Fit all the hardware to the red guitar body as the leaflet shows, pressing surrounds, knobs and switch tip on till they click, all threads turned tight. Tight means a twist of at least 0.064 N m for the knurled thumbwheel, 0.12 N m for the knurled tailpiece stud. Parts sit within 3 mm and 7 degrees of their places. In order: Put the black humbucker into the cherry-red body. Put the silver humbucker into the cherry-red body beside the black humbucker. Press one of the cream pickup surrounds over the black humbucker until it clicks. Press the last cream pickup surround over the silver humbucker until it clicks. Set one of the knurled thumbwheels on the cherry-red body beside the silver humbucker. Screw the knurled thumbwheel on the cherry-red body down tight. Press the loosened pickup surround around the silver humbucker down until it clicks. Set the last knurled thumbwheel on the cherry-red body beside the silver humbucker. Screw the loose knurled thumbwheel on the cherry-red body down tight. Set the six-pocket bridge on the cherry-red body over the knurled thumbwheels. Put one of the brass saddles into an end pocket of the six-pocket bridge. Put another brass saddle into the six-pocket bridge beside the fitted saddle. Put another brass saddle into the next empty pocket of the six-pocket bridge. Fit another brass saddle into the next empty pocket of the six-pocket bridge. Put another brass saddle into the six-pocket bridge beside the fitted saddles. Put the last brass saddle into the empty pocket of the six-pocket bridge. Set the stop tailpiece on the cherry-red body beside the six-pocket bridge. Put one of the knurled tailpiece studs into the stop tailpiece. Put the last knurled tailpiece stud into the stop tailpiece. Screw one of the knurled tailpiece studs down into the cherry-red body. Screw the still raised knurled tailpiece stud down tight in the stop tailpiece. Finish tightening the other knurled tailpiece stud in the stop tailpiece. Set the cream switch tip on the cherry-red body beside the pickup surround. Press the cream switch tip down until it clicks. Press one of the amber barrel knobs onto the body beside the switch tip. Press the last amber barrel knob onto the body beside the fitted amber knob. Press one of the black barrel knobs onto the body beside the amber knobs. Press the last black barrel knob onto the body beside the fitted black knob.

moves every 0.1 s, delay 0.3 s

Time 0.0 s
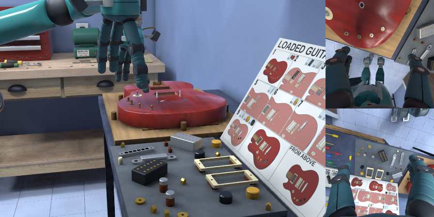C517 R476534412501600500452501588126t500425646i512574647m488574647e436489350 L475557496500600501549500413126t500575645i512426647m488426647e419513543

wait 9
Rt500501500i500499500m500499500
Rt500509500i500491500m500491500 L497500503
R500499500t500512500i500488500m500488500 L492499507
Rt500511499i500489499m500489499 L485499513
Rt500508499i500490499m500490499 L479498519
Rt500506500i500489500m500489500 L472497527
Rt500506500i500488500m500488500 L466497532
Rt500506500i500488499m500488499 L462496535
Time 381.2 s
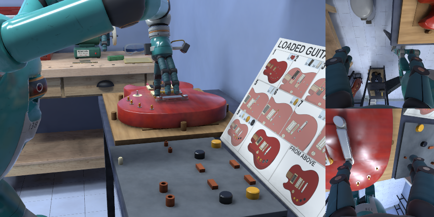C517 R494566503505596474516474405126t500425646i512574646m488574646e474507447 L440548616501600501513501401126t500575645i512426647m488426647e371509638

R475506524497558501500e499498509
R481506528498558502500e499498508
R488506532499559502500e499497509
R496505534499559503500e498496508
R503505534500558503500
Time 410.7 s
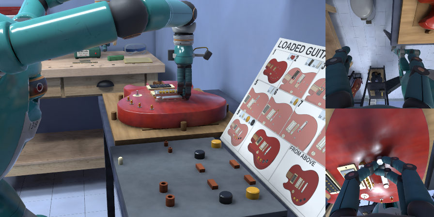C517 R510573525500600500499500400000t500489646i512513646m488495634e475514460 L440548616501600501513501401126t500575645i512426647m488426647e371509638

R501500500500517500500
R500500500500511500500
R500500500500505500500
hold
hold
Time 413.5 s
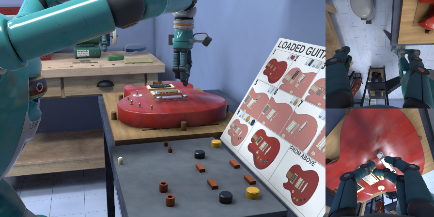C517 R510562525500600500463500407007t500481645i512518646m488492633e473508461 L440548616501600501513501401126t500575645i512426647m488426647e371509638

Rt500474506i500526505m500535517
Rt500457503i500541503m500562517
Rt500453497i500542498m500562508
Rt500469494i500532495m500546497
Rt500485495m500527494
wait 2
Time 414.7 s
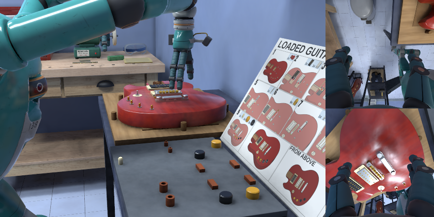C517 R510562525500600500463500407126t500425645i512573647m488574647e473508461 L440548616501600501513501401126t500575645i512426647m488426647e371509638

R489496478t500506500i500489500m500490500
R489497477t500505500i500489500m500490500
R489497477500499500500t500505500i500489500m500489500
R489498477t500506499i500489498m500489499e497493474
R489498477t500507500i500489494m500489495e496493475
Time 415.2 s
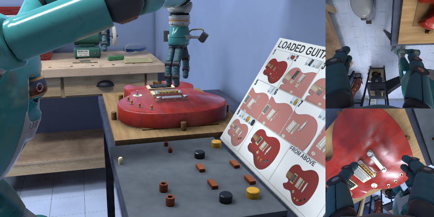C517 R506559517500600500463500407097t500441646i512555647m488556647e474505452 L440548616501600501513501401126t500575645i512426647m488426647e371509638

R489498477t500508500i500488488m500488489
R489498477t500509498i500488486m500488485
R489500476t500509494i500489490m500490489
R489499476500499501500t500509491i500490495m500490494
R489499477t500510488i500491498m500490498
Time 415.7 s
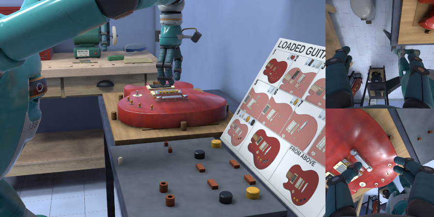C517 R500558504501600500464501407068t500451646i512536638m488536639e472502437 L440548616501600501513501401126t500575645i512426647m488426647e371509638

R489500477t500511489i500489499m500488499
R489500477t500509493i500495500m500495500
R489501477t500507497i500495500m500495500
R489501477t500505499i500497500m500497500
R489502477500499501500t500505500
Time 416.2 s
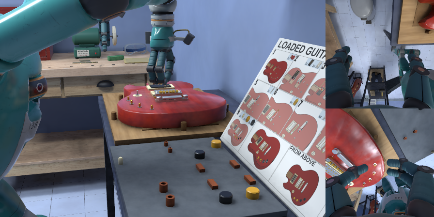C517 R494557491500600500465500406035t500469631i512520630m488520630e469502423 L440548616501600501513501401126t500575645i512426647m488426647e371509638

R489502477t500507500e488498479
R490503477
R489504478500499500500t500505500
R489505478t500501500i500499500m500499500
R489505477t500505497i500495498m500495498
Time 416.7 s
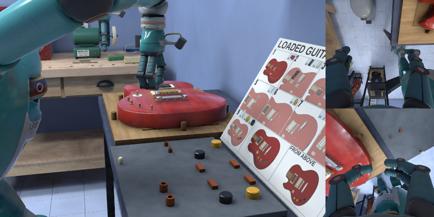C517 R488558479500600500466500406022t500478629i512517630m488517630e463502410 L440549616501600501513501401126t500575645i512426647m488426647e371510638

R490506477t500501500i500499500m500499500
R490506478t500505498i500496498m500496498
R489506478t500500501i500502501m500502501
R489507478500499500500t500499501
R489507478
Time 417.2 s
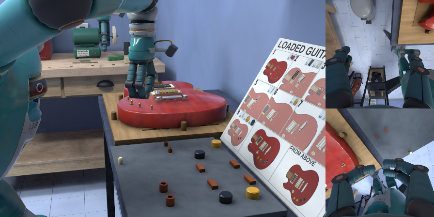C517 R482561466500600501467501406015t500483628i512514630m488514630e456504398 L440548616501600501513501401126t500575645i512426647m488426647e371510638

R489507477t500499501
R489508477
R490508478
R490509479499499501500
R490510479
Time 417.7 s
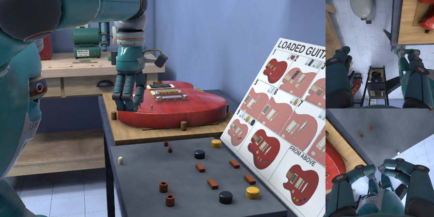C517 R477565454501600501467501405017t500482629i512516630m488516630e447507387 L440548616501600501513501401126t500575645i512426647m488426647e371510638

R490512480
R491514481
R494515486
R496515492
R498512497
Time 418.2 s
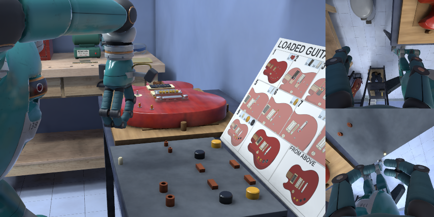C517 R471571442500600500468500405017t500482629i512516630m488516630e436510379 L440548616501600501513501401126t500575645i512426647m488426647e371510638

R499508499
hold
hold
hold
R501507501
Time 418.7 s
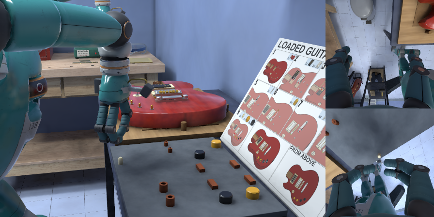C517 R470577439500600500468500405017t500482629i512516630m488516630e432512376 L440548616501600501513501401126t500575645i512426647m488426647e371510638

R501514501
R500519500
R500519500
R499516500
R499511500
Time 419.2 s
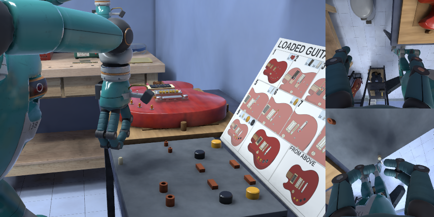C517 R470581439500600500468499405017t500482629i512516630m488516630e433512376 L440548616501600501513501401126t500575645i512426647m488426647e371510638

R500507500
R500505500
R500503500
R500502500
hold
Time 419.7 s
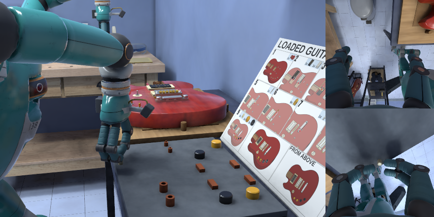C517 R470588439500600500468500405017t500482629i512516630m488516630e435514376 L440548616501600501513501401126t500575645i512426647m488426647e371510638

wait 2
Rt500506500i500495500m500495500
hold
Ri500495500m500495500
Rt500504500i500495500m500495500
Ri500495500m500495500
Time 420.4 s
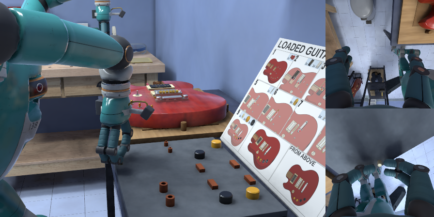C517 R470589439500600500468500405015t500484630i512515630m488515630e435514376 L440548616501600501513501401126t500575645i512426647m488426647e371510638

Rt500503500i500495500m500495500
Rt500500499i500499499m500498500
Rt500501498i500498498m500500499
hold
Rt500503499i500497499m500500499
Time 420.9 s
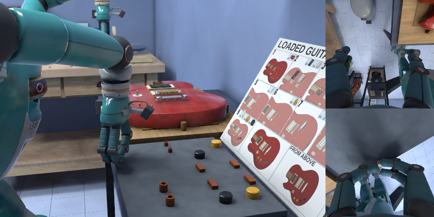C517 R470588439500600500468500405002t500489630i512509632m488507631e435514376 L440548616501600501513501401126t500575645i512426647m488426647e371510638

Rm500499500
hold
Rt500502499i500496498
R500497500
R500492500
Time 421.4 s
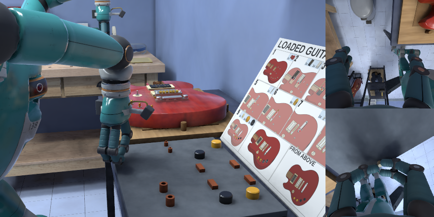C517 R470588439500600500468500405002t500489629i512510631m488507630e435514376 L440548616501600501513501401126t500575645i512426647m488426647e371510638

R500484500
R500477501e495492499
R501473506e500490503
R501473514
R502476524
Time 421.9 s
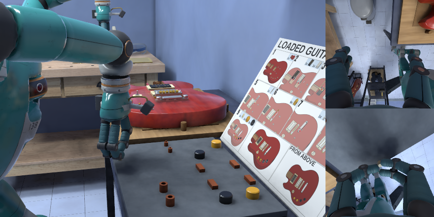C517 R470585439500600500468500405001t500490630i512510632m488506630e434514376 L440548616501600501513501401126t500575645i512426647m488426647e371510638

R503479534
R502482542
R502483547
R503484550e535486537
R503486551e533486542
